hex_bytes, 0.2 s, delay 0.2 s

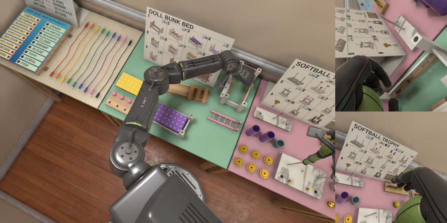R 430 623 93, 0 100 0, 75 0 66, 96, tips 15 -12 123, 21 106 124, 4 106 125, -13 107 122, -28 104 102. L 346 945 456, 15 94 31, -89 -1 46, 10, tips 18 -29 106, 18 -65 108, 6 -43 74, -10 -40 66, -22 -39 59. Base. Camera 1829, -1 95 31, 100 1 0

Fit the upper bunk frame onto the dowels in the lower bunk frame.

800800800800800800000800800800800800800800800800800800800800800800800800800800800800B448018C189A7F471984E7F37A78D880080084F807805824800800800
